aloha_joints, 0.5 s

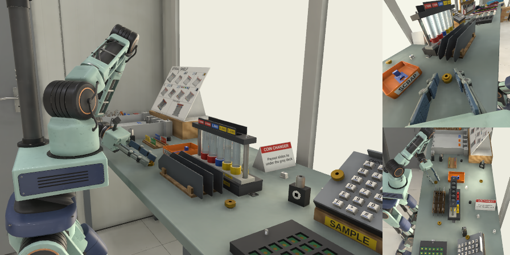R joints -46 56 32 124 -70 90 6, 292 172 24, 61 -66 -44, -74 -68 0, 46. Torso joints 355. Base. Camera -27 -887 383, 42 88 -21, 90 -43 0
[-0.802, 0.979, 0.564, 2.170, -1.215, 1.573, 0.107, 0.34, 0.355, 0.000, 0.000, 0.000]

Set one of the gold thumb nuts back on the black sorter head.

[-0.804, 0.984, 0.562, 2.167, -1.218, 1.571, 0.109, 0.05, 0.355, 0.000, 0.000, 0.000]
